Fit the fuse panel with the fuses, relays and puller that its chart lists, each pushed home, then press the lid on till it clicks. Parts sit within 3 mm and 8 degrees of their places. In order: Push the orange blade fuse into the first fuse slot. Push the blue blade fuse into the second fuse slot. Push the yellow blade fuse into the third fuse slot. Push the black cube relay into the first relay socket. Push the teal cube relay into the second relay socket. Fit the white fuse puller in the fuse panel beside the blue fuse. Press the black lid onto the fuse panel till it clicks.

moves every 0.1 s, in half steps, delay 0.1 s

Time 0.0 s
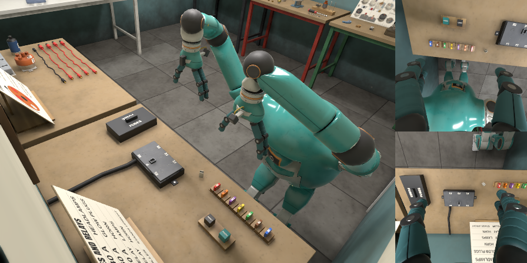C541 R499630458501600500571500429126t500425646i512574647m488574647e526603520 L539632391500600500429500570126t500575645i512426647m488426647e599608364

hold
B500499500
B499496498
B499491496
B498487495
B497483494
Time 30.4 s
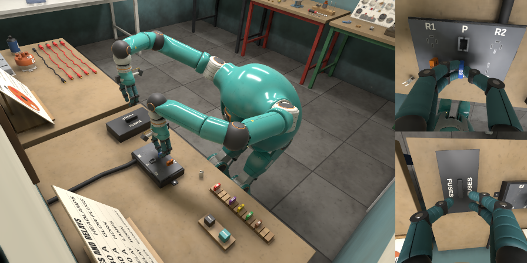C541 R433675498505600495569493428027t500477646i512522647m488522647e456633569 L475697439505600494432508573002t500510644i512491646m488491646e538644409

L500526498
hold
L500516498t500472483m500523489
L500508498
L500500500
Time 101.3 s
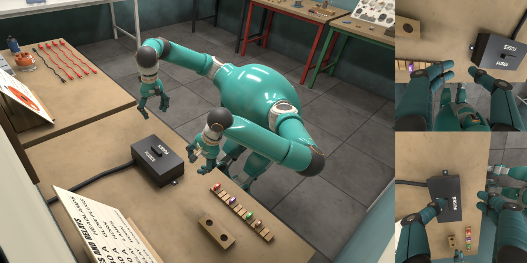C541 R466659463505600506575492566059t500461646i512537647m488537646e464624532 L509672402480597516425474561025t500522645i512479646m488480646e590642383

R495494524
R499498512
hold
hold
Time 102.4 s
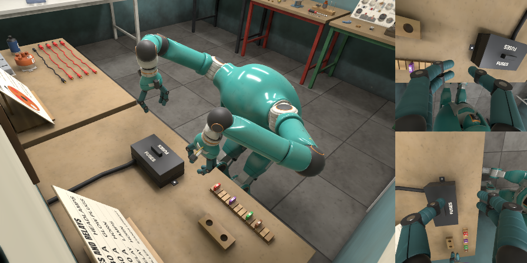C541 R465658468506600506575491566059t500461646i512537647m488537646e463624535 L510672402480597516425474561025t500522645i512479646m488480646e590642383

done
